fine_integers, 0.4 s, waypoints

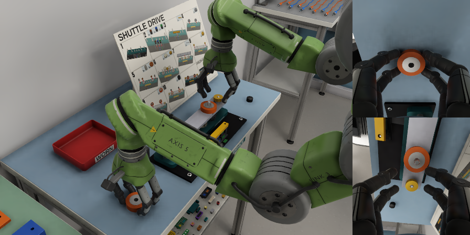R 466 -159 976, 0 1 -100, 98 17 0, 47, tips 18 -32 147, 18 32 147, -18 32 146, -18 -32 147. L 445 251 895, 0 0 -100, 100 0 0, 38, tips 19 27 147, 18 -27 147, -18 -27 147, -18 27 147. Base. Camera 75 637 1530, 45 -67 -59, -82 -57 2
46581,-15864,97649,-20138,-24017,-122,4708,1818,-3154,14657,1842,3155,14669,-1842,3156,14636,-1842,-3191,14663,44484,25077,89533,22224,22117,-7,3793,1855,2664,14661,1842,-2729,14677,-1842,-2682,14684,-1842,2672,14652,0,0,0

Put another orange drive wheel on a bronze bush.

44905,-26535,96926,-13153,-28491,-39,3535,1821,-2662,14657,1842,2663,14669,-1842,2695,14636,-1842,-2597,14665,44473,25022,89565,22229,22121,8,1850,1855,2166,14662,1842,-1991,14549,-1842,-1922,14576,-1842,2023,14533,-1,-5,2
